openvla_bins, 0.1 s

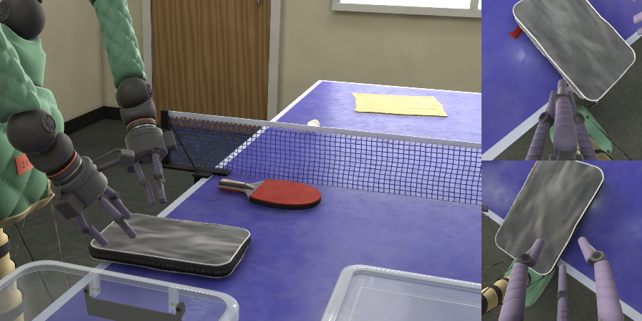R -218 123 1206, 49 70 52, 65 10 -75, 62. L -174 77 1412, 26 91 -31, -50 -15 -85, 16. Camera 567, 2 -95 -31

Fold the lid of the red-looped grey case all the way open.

129 130 132 128 128 128 156 127 135 128 128 128 128 41
